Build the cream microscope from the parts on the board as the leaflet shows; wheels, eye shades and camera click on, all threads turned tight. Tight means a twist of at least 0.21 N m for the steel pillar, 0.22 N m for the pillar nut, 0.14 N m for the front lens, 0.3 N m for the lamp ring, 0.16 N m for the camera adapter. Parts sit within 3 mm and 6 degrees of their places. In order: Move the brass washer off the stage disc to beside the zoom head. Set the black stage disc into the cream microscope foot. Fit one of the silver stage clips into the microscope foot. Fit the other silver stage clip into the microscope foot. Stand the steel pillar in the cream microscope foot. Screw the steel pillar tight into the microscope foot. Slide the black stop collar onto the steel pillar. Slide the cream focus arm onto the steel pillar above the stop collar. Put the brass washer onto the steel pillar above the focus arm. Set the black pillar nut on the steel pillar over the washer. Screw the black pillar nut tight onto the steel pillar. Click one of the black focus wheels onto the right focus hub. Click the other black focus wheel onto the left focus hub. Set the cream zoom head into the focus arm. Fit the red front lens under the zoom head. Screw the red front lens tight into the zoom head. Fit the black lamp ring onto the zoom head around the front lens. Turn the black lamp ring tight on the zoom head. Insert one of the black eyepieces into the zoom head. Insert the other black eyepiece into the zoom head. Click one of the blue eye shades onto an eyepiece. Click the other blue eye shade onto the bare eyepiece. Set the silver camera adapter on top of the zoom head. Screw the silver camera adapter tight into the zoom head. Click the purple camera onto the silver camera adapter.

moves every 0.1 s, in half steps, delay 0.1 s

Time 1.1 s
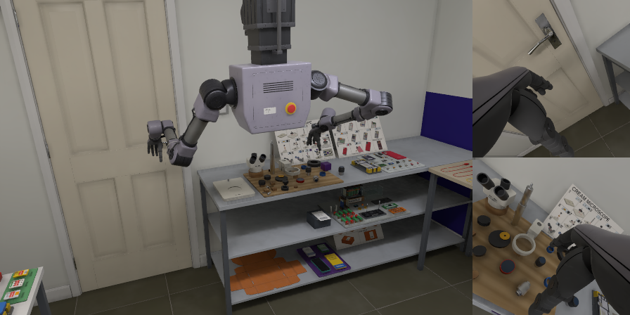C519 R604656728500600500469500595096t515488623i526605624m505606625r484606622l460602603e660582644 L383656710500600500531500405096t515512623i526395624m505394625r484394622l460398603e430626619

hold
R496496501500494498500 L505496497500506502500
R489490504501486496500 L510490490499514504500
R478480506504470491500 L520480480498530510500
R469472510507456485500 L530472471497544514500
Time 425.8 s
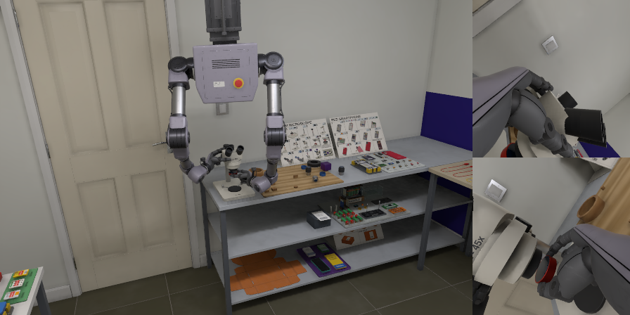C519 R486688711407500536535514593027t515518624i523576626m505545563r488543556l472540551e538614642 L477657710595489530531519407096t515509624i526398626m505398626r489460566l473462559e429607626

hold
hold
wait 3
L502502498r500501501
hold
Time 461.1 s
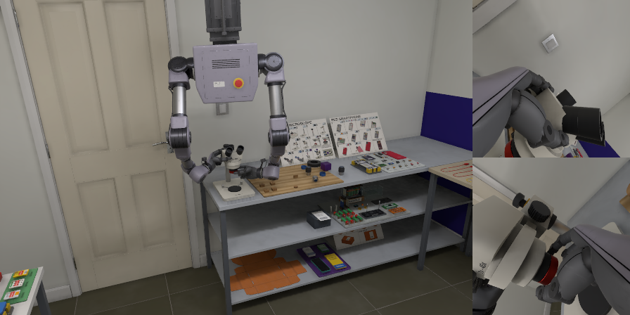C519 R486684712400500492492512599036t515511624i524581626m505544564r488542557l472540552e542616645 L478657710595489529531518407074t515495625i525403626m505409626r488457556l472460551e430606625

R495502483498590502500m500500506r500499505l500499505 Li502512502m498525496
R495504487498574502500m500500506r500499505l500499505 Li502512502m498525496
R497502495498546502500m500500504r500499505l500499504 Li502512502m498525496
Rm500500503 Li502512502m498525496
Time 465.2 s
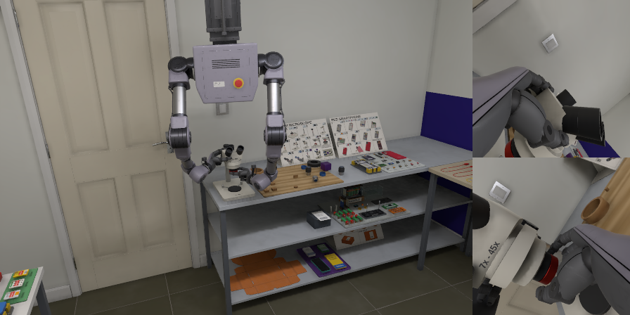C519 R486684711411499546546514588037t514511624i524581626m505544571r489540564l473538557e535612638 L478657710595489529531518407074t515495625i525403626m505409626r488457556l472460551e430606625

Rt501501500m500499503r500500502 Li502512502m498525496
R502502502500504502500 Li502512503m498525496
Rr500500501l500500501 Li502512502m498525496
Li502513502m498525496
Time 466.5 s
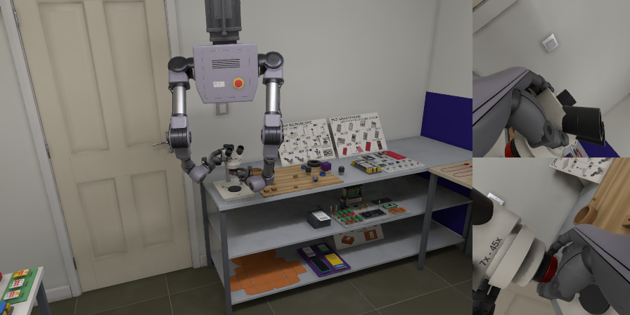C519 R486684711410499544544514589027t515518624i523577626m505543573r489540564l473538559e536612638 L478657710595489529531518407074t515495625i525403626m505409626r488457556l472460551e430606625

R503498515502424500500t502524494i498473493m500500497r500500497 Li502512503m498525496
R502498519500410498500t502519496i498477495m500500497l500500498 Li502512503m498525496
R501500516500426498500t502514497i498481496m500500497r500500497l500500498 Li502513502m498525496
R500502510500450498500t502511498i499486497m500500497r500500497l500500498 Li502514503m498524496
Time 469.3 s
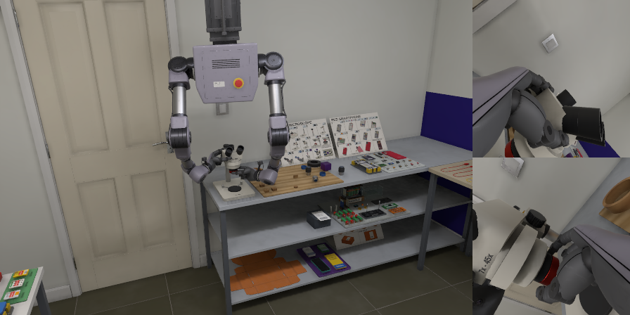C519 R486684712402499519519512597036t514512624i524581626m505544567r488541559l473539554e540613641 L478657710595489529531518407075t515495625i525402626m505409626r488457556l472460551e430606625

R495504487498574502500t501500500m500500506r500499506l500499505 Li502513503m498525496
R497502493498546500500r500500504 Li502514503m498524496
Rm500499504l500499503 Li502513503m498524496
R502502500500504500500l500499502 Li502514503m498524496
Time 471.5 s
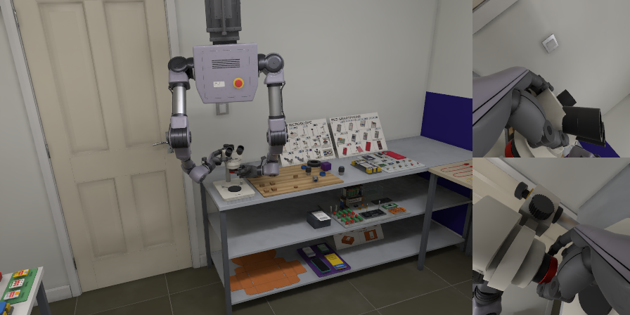C519 R486684713423499437437513577029t515516625i523575626m505544566r488541558l473538553e539622678 L478657710595489530531517407076t515495625i525399626m505409626r488457556l472460551e430606625

R490498510502428500500t500509499i500492499r500501500l500501499 Li502514503m498524496
R493498505502456500500t500513498i499490498m500501500r500501500 Li502514503m498524496
R497498504502482500500t500516498i499486498m500501499r500501499l500501499 Li502514503m498524496
R500498500t501515498l500501499 Li502514503m498523496
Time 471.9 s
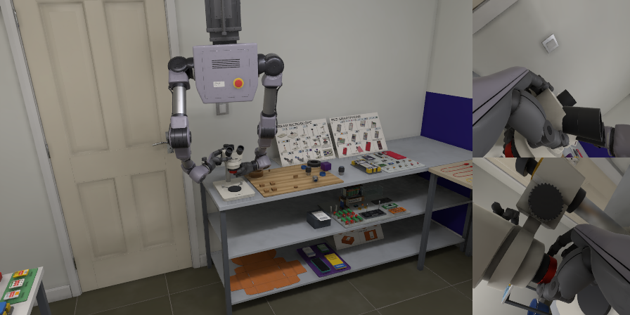C519 R486684714456500410411513544029t515516624i523575625m505544564r488542557l473539552e532620698 L478657710595489530531518407076t515495625i525399626m505409626r488457556l472460551e430606625

Rt501513498i499487498 Li502514503m498524496
Rt501510499i499489498m500500499r500500499l500501499 Li502514503m498524496
Rt501507499i499492499 Li502515503m498524496
R500500500500502500500t501503500i500497500 Li502514503m498524496
R500500500500510500500t500501500i500501500m500500501r500500501l500499501 Li502514503m498524496
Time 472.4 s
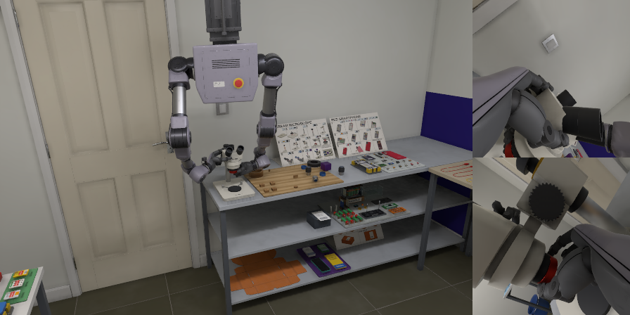C519 R486684714456500410411513543029t515516624i523575626m505545563r488543556l472540551e532620697 L478657710595489530531518407076t515495625i525400626m505409626r488457556l472460551e430606625

R505500497500532500500t500500499 Li502514503m498524496
R507500493500556502500t500500499i500501500 Li502514503m498524496
R509500486500578502500t500501500i500501500 Li502514503m498523496
R509500484500594502500t500498501i500503500 Li502515503m498524496
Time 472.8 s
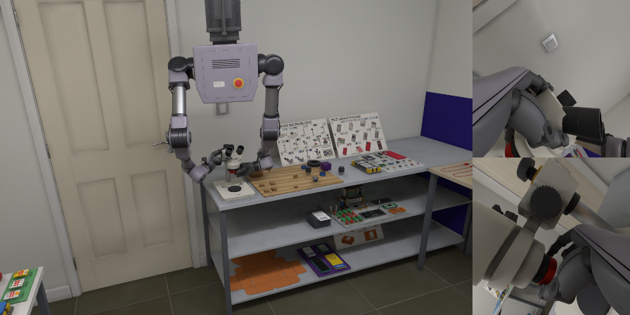C519 R486684714432500427427513568032t514514624i523577626m505545564r488543557l472539552e540622675 L478657710595489529531518407076t515496625i525399626m505409626r488457556l472460551e430606625

R508498481498600502500t500496501i500505500m500499502r500499502l500500502 Li502514503m498524496
R506498481498604502500m500499505r500499505l500499504 Li502514503m498524496
R500500480498606502500t500499500i500502500m500499507r500498506l500499505 Li502514503m498524496
R498502479498606502500m500499507r500498506l500499504 Li502514503m498524496
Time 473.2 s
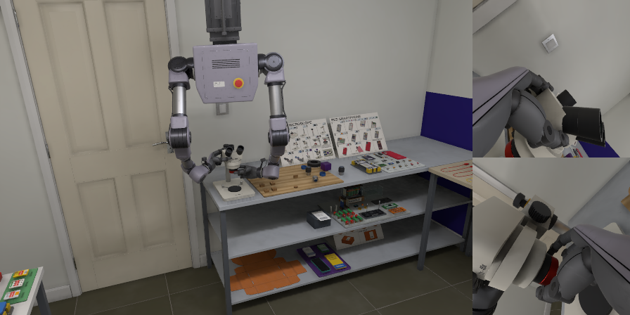C519 R486684712400499491491512599037t514511625i524581626m505544567r488542560l473539555e542615645 L478657710595489529531518407076t515495625i525399626m505409626r488457556l472460551e430606625

R495502483498592502500t501501500m500500505r500499504l500499503 Li502515503m498524496
R497504485498576502500m500500503l500499502 Li502515503m498524496
R497502493498544500500r500500502 Li502514503m498524496
R498502498498518500500m500500501l500500501 Li502514503m498524496
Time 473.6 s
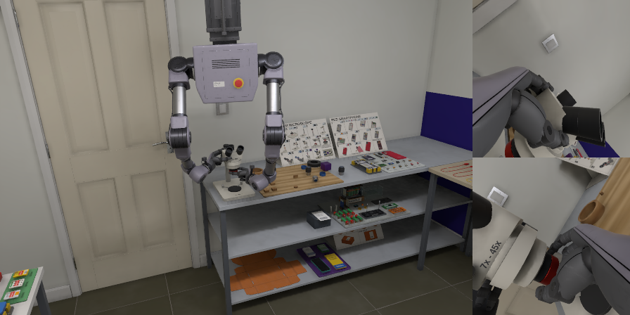C519 R486684711413499550549514586036t515511625i524581626m505543573r489540565l473537559e533611637 L478657710595489529531518407076t515495625i525400626m505409626r488457556l472460551e430606625

Li502514503m498524496
Lt504455492i502515503m498524496
Ri500499500 Li502515503m498524496
Rt500504500i500496500 Li502514503m498524496
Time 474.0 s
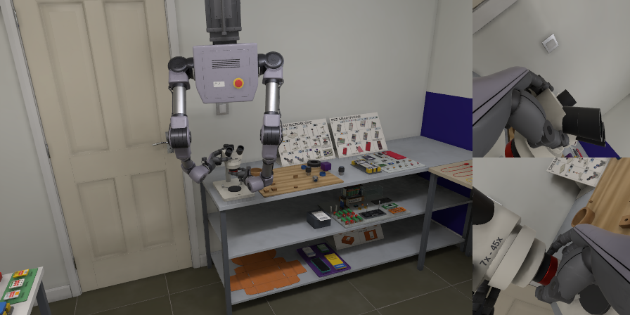C519 R486684711415499553552514584036t515511625i524581626m505543574r489540566l473538559e533611638 L478657710595489530531518407076t515495625i525400626m505409626r488457556l472460551e430606625

R500500498 Li502514503m498524496
R500500498500498500500i500495500 Li502514503m498524496
R500500500500496500500t500503500i500496500 Li502514503m498524496
R500500502500492500500t500503500i500498500 Li502515503m498524496
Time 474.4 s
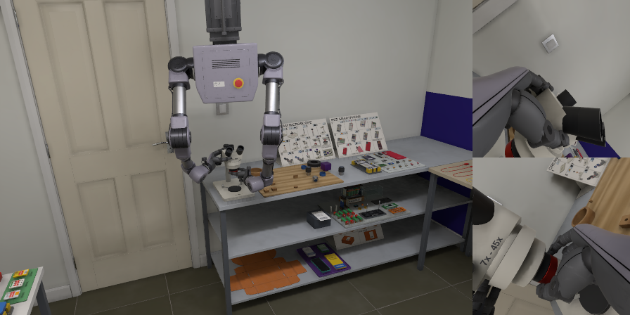C519 R486684711414499552551514585030t515515625i523578626m505543574r489540566l473538559e533611638 L478657710595489529531518407076t515496625i525399626m505409626r488457556l472460551e430606625

R500502502500486500500t500506499i499492498r500500499 Li502515503m498524496
R503500505502468500500t501517497i499481496m500500497r500500497l500500498 Li502514503m498524496
R504500511502446500500t502525494i498472492 Li502514503m498524496
R505500515502424500500t502521495i498475493m500500497r500500497l500500497 Li503514503m498524496
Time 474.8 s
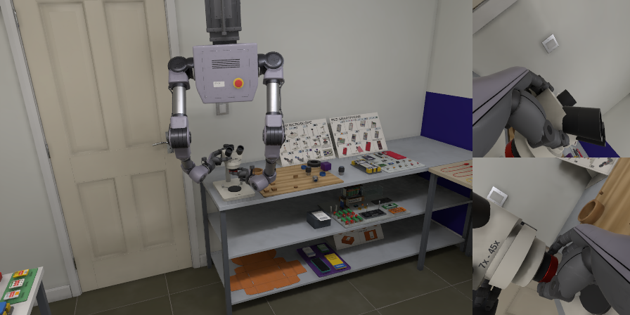C519 R486684712404498529529514595027t515518624i523576626m505543572r489540564l473538558e538613640 L478657710595489530531518407076t515495625i525399626m505409626r488457556l472460551e430606625

R502498519502408498500i498477495m500500497r500500497 Li503514503m498524496
R500500520500402498500t501516497i498481496m500500497l500500498 Li503515503m498524496
R496500520500398498500t502514498i499484497m500500497r500500497l500500498 Li503514503m498524496
R493500517502400498500t501512498i499487497m500500497r500500497l500500498 Li503514503m498524496
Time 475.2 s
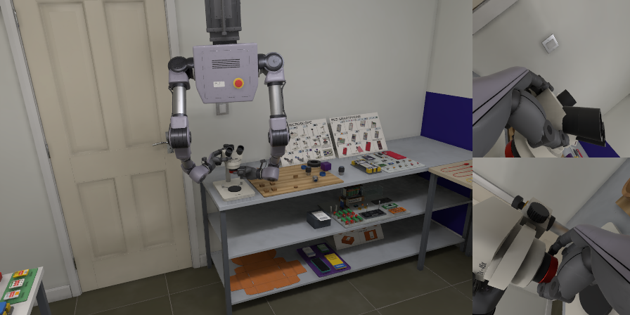C519 R486684713408498460461513591027t515517624i523575626m505544568r489540561l473538555e543620660 L478657710595489530531518407076t515495625i525400626m505409626r488457556l472460551e430606625

R489502516502400498500t501510499i499490498m500500497l500500498 Li503514503m498524496
R489502514502412498500t500509499i499492499m500500497r500501497l500501498 Li503514503m498523496
R490498510502426498500m500500497l500501498 Li503514503m498524496
R495498505502454500500t499512498i499490498m500501498 Li503514503m498523496
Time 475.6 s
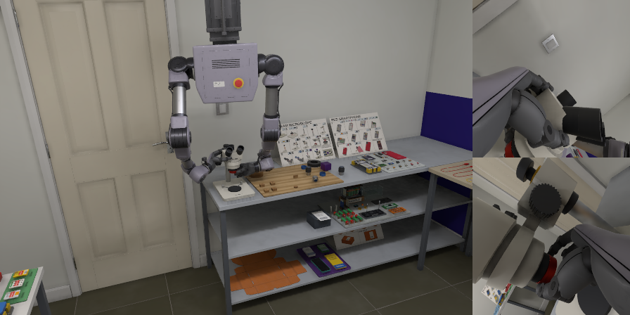C519 R486684713450499413414513549029t516516624i523575626m505544565r488541557l473538553e534621693 L478657710595489530531518407076t515496625i525400626m505409626r488457556l472460551e430606625

R497498504i499490498m500501498r500501499l500501498 Li503514503m498523496
Rt500510499i499491499m500501499 Li503514503m498523496
Rr500502499l500501499 Li503514503m498524496
Rt500507499i499492499 Li503514503m498524496
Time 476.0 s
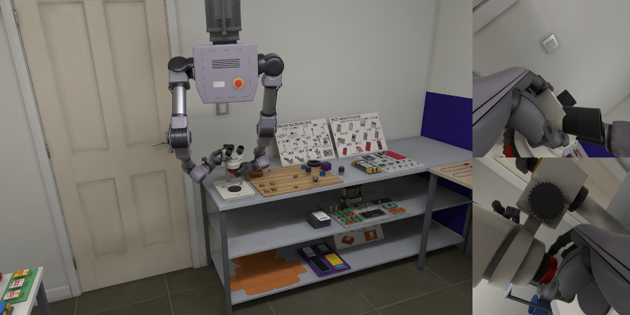C519 R486684713457500410411513543029t515516624i523575626m505545563r488542556l472539551e532620698 L478657710595489530531518407076t515495625i525400626m505409626r488457556l472460551e430606625

R500500500500502500500t500503500i500497500r500499500 Lt503454492i503514503m498524496
R500500500500510500500t500500499i500500499 Li503514503m498524496
R505500497500532500500t500499500i500501500 Li503514503m498523496
R507500493500556500500i500501500 Lt503454491i503514503m498524496
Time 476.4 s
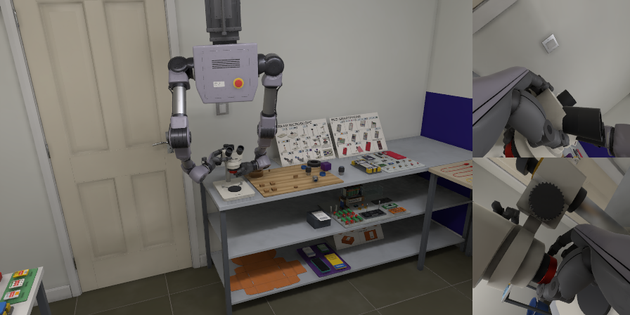C519 R486684714448500415416513552032t515513624i523576626m505545563r488541556l472540551e534622691 L478657710595489529531518407076t515496625i525400626m505409626r488457556l472460551e430606625

R511500486500578502500i500502500 Li503514503m498523496
R509498484499594504500t500498500i500503500 Li503514503m498524496
R508498479498604502500t500497500i500504500 Li503514503m498523496
R504498480498606502500m500499501r500500501l500499501 Li503514503m498524496
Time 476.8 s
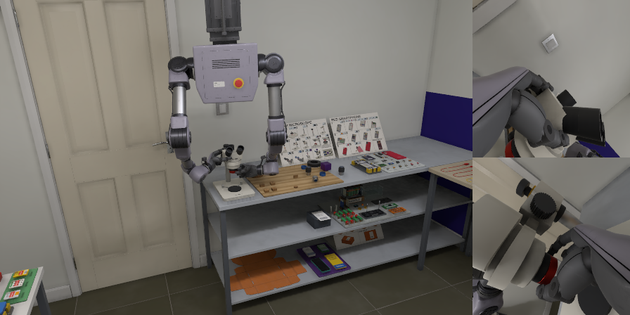C519 R486684713407500463464512592035t515513624i523579626m505545563r488541556l472540551e543620658 L478657710595489529531518407076t515495625i525400626m505409626r488457556l472460551e430606625

R500500480499606504500t500499500m500499505r500499504l500499504 Li503514503m498524496
R498500481500602502500m500498507r500499505l500499504 Li503514503m498524496
R498502481496592501500m500499507r500499506l500499505 Li503514503m498524496
R495504487496574501500m500500506r500500506l500499505 Li503514503m498524496
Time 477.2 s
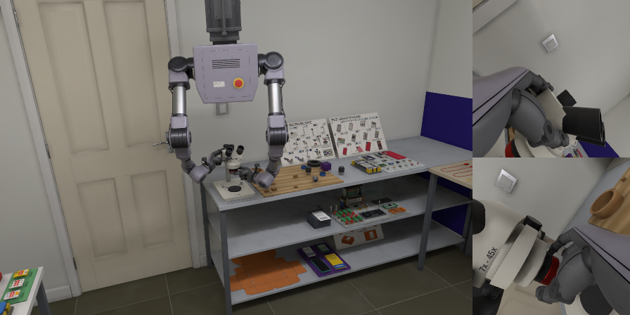C519 R486684711406499535535513593035t515511624i524581626m505543569r489540561l473538555e537612639 L478657710595489530531518407076t515495625i525399626m505409626r488457556l472460551e430606625

R497504495498544500500m500501504 Li503514503m498524496
R498502498m500501503r500500503 Li503514503m498524496
R500500500500504500500 Li503514503m498524496
Li503514503m498524496
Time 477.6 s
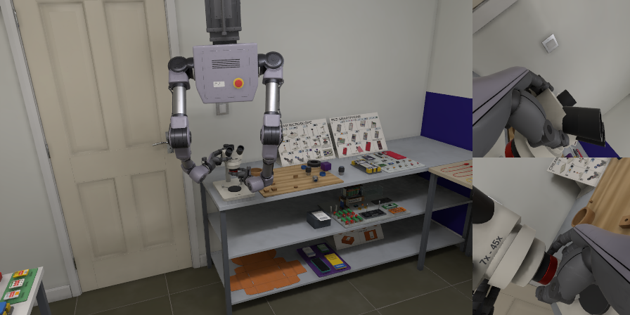C519 R486684711415500553552514584036t515511624i524581626m505544574r489540566l473538559e533612638 L478657710595489530531518407076t515495625i525400626m505409626r488457556l472460551e430606625

Li503514503m498524496
Rt500501500i500499500 Li503514503m498524496
R502500500t500505500i499495500 Li503514503m498524496
Li503514503m498524496
R502500500500498500500i499495500 Li503514503m498524496
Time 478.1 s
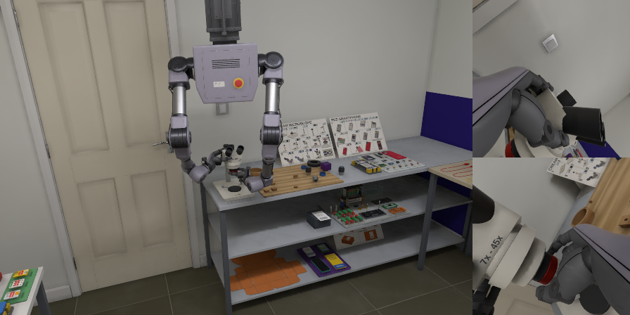C519 R486684711415499553552514584032t515514624i523578626m505544574r489540566l473538559e533612638 L478657710595489530531518407076t515495625i525400626m505409626r488457556l472460551e430606625

R500500500500496500500t500504500i500500499 Li503514503m498524496
R500500500500492500500t500505500i499493499 Li503514503m498524496
R502500502500486500500t502521496i498477494m500500498r500500498l500500498 Li503514503m498524496
R503498507500464500500t504536489i497462487m500500497r500500497 Li503514503m498524496
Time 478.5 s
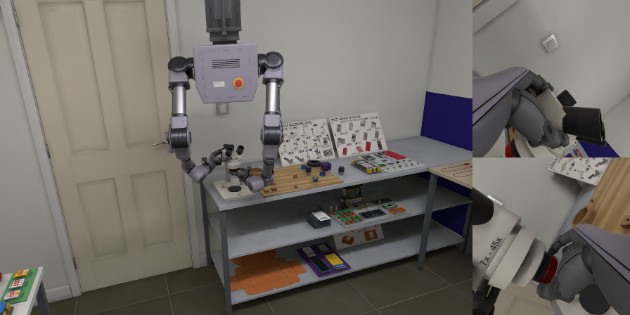C519 R486684711413499549548514586029t515517625i523577625m505544574r489540566l473538559e535612638 L478657710595489529531518407076t515495625i525400626m505409626r488457556l472460551e430606625

R504498511502442500500t504541485i496458483m500500497l500500497 Li503514503m498524496
R505498513502432500500t505542484i496457481m500500497r500500497 Li503514503m498524496
R504500513500432500500m500500497r500500497l500500498 Li503514503m498524496
R502500509500456498500m500500497l500500498 Li503514503m498524496
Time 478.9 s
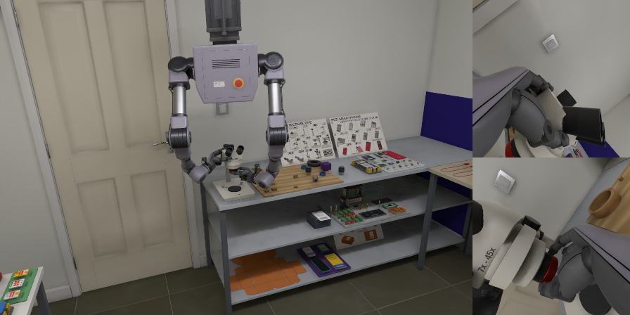C519 R486684712400498509508514599026t513519624i523576625m505544570r489540562l473538556e542615645 L478657710595489530531518407076t515495625i525400626m505409626r488457556l472460551e430606625

Rm500500497r500500497l500500498 Li503514503m498524496
Li503514503m498523496
Rt506541484m500500497r500501497l500501498 Li503514503m498524496
R500500502502498500500 Li503514503m498524496
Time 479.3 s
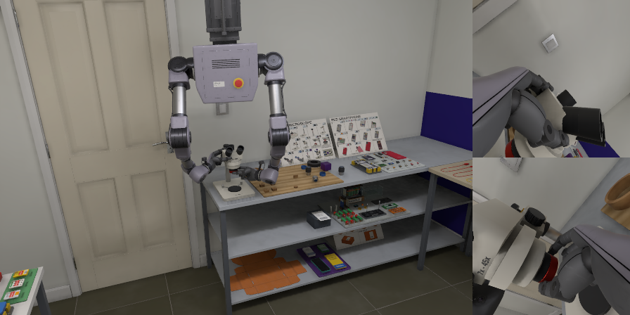C519 R486684712400499495495514599026t513519624i523576625m505544567r489540559l473538554e543616646 L478657710595489529531518407076t515495625i525400626m505409626r488457556l472460551e430606625

R499500506502480500500m500500497r500501498l500501498 Li503514503m498524496
R500500508502460500500 Li503514503m498524496
R500500510502452500500 Li503514503m498524496
R498500510502450500500m500501499r500501499l500501499 Li503514503m498524496
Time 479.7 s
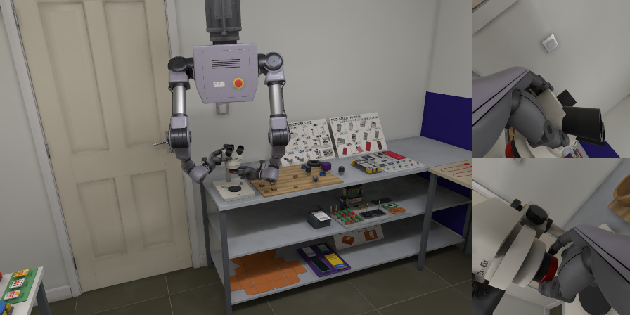C519 R486684712403499476476514596026t514519624i523575625m505544564r488541557l473539552e544619655 L478657710595489530531518407076t515495625i525400626m505409626r488457556l472460551e430606625

R498500508500468498500 Li503514503m498524496
R499500504500486498500 Li503514503m498524496
Li503514503m498523496
Li503514503m498524496
